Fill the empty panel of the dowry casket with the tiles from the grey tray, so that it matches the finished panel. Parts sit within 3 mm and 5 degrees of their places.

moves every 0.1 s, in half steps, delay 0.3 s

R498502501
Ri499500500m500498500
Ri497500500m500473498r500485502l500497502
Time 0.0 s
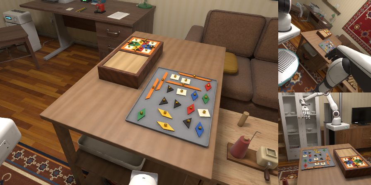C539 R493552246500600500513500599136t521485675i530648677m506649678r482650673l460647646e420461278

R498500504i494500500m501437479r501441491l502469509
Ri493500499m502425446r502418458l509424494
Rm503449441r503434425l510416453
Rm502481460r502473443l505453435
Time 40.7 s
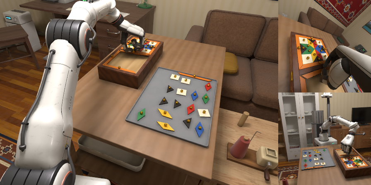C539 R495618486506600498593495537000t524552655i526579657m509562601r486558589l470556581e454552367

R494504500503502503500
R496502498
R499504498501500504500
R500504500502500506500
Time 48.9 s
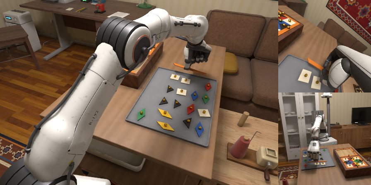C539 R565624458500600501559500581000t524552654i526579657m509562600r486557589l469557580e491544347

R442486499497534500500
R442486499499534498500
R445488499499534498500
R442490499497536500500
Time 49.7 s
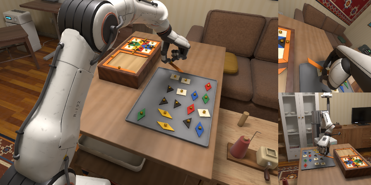C539 R541617458500600501591500541000t524552654i526579657m509562600r486557589l469557580e473534347

R440494500498536501500
R442496499497534500500
R442496499497534500500
R442498499498534501500
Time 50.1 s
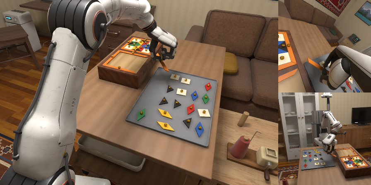C539 R529615458500600501599500515000t524552654i526579657m509562600r486557589l469557580e467535350

R442498499497536503500
R443500498497536503500
R449502498498532501500
R456502498498528501500
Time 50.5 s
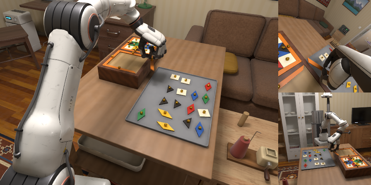C539 R517614458501600501599500489000t524552654i526579657m509562600r486557589l469557580e462538355

R467504499497520503500
R477508498497514503500
R489508496498508501500
R495506497
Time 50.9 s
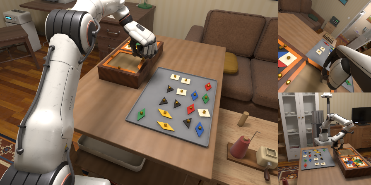C539 R506613458501600501594500466000t524552654i526579657m509562600r486557589l469557580e459544361

hold
hold
hold
hold
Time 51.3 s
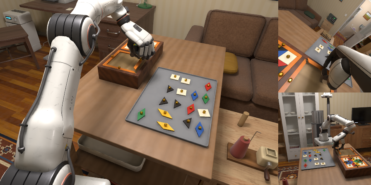C539 R504614458500600500592500462000t524552654i526579657m509562600r486557589l469557580e458547363

hold
R503504495
hold
hold
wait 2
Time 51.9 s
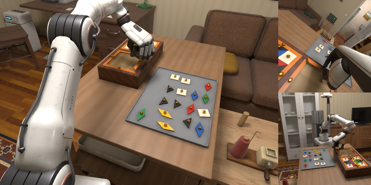C539 R504615458500600500592500462000t524552654i526579657m509562600r486557589l469557580e458547363

hold
hold
R501506502494502500500
R501514504488504502500
R500520503488504502500
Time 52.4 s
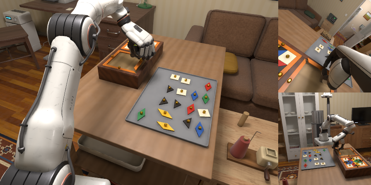C539 R504615458500600500592500462000t524552654i526579657m509562600r486557589l469557580e458547363

R502518499
R500512497
R502508499
R501506502
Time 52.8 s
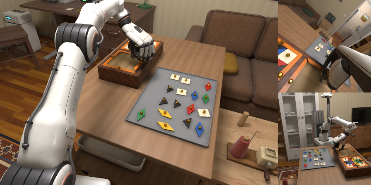C539 R505617458499600494592498460000t524552654i526579657m509562600r486557589l469557580e459555368

R501504502503502500500
R501502502
R503502500503502497500
R503504500503500497500
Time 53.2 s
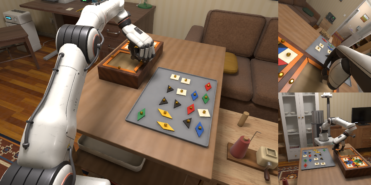C539 R505619459499600494592498460000t524552654i526579657m509562600r486557589l469557580e459556369

R500506497506500498500
R499504496509500498500t501501500
R499506496
R500504497503500497500
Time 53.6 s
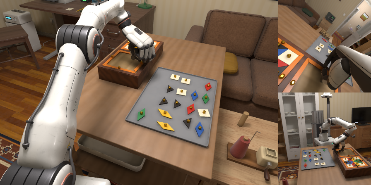C539 R505619460500600496591498459000t524552654i526579657m509562600r486557589l469557580e459556369

R502502496502500499500
hold
R503500495
Rt500501500i500499500
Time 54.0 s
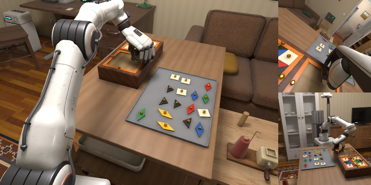C539 R505620459502600500591498459000t525552655i526579657m509562600r486557589l469557580e458552367

Rt500499500i500501500
Rt500498500i500502500
Rt500497500i500503500
Rt500496500i499506500m500500502r500500502l500499502
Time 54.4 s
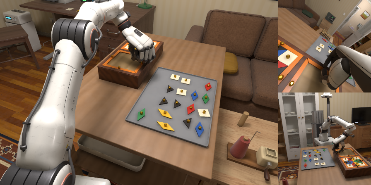C539 R506620459502600500591498459000t525552655i526579657m509561600r486557589l469557580e458551366

Rt500498500m499500503r500500503l500500502
Rm499500503r500500503l501500502
Rm500500503r500500503l501500502
hold
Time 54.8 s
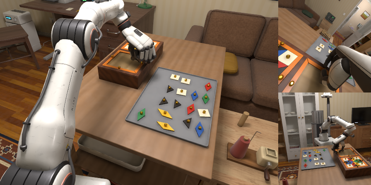C539 R506620459502600500591498459004t525548655i525584657m509561601r486557590l469556582e458551366

hold
Rl500499501
hold
R500500497
R502488499l501500500
R507476496
R529472491500496500500
R554478486500490500500
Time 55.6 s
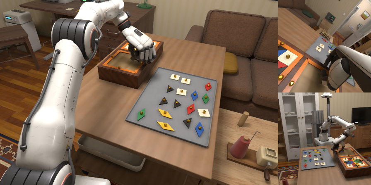C539 R506620459502600500591498459005t524548655i525586657m509561605r486557594l469555585e458551366

R578494481501484502500
R591512478501478502500
R599522477500476500500
R599526477500476500500
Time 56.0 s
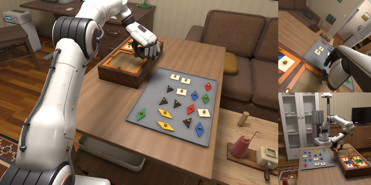C539 R512615458502600500592498462005t524548655i525586657m509561605r486557594l470555585e461549364

R596532477501476502500
R594534478503478500500
R594538478502478499500
R590542479502476499500
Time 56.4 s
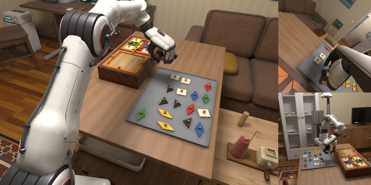C539 R532619454500600499598499478005t524548655i525586657m509561605r486557594l470555585e469544359

R578542481503478500500
R565538484504482499500
R545532491503486497500
R526526494502490499500
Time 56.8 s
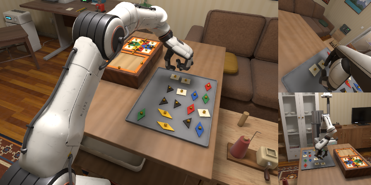C539 R553626450499600499600500496005t524548655i525586657m509561605r486557594l470555585e477544355

R510518497
R503510497
hold
R499502498
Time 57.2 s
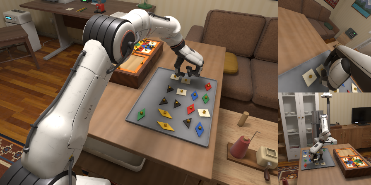C539 R563633448499600499600501507005t524548655i525586657m509561605r486557594l470555585e483545353

hold
hold
hold
hold
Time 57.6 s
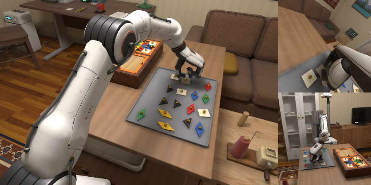C539 R564635448499600500600501507005t524548655i525586657m509561605r486557594l470555585e483545353

R497500500
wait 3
R497506497
R497512497
R497514500
R497512500502498499500t500503500i501497500
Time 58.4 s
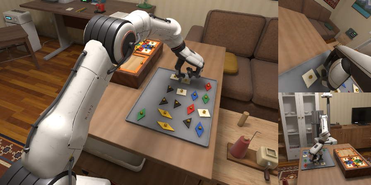C539 R564635448499600500600501507005t524548655i525586657m509561605r486557594l470555585e483545354

R499510498t500505500i501494500
R500506497500500500500
Rt500504500i500494500
R499502498t500503500i500494500
